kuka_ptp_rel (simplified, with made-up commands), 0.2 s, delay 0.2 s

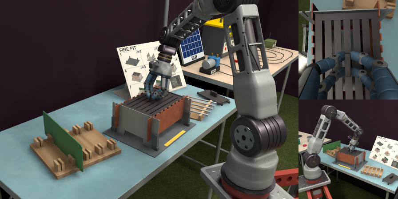R joints 83 21 108 23 62 -36, 455 -457 159, 33 18 -93, 49 -87 0, 5, tips 18 -11 146, 18 10 146, -18 10 146, -18 -11 146. Torso joints 293. Base. Camera 972 585 681, -39 -82 -42, -91 41 6

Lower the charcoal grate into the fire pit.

PTP_REL {A1 0.03, A2 1.27, A3 1.02, A4 0.51, A5 -2.09, A6 -1.08}
GRIP(0.0)
